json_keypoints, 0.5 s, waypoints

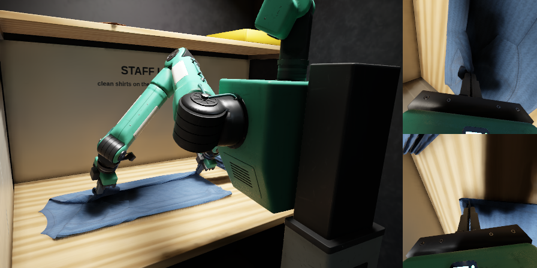R 645 -39 43, 59 7 -80, -80 -9 -60, 4. L 505 429 73, 50 16 -85, -84 -15 -52, 2. Base. Camera -488 525 493, 87 -44 -21, -44 -90 4
{"right": {"points": [573.3, -47.6, 138.7, 654.0, -37.6, 49.7, 635.2, -39.8, 35.5]}, "left": {"points": [445.5, 409.9, 175.4, 496.1, 427.5, 67.5, 514.8, 430.9, 79.1]}, "base": [0.0, 0.0, 0.000]}

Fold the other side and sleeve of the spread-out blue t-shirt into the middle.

{"right": {"points": [549.1, -48.4, 121.2, 638.3, -38.2, 40.9, 623.8, -40.0, 27.1]}, "left": {"points": [402.2, 403.3, 142.6, 463.3, 423.3, 40.8, 479.0, 428.0, 53.3]}}
